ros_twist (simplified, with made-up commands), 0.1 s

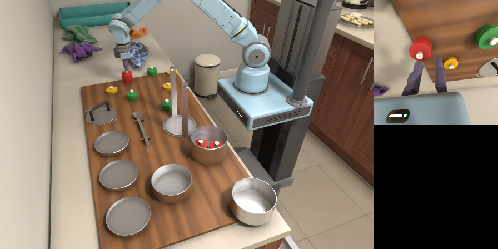R 592 -232 942, 0 1 -100, 0 100 1, 27. Base. Camera 730 971 1544, -27 -74 -62, -94 34 0

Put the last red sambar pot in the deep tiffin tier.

twist: {linear: {x: -0.007, y: -0.070, z: 0.000}, angular: {x: 0.00, y: 0.00, z: 0.00}}
gripper: {position: 0.027}
cmd_vel: {linear: {x: 0.000, y: 0.000}, angular: {z: 0.00}}
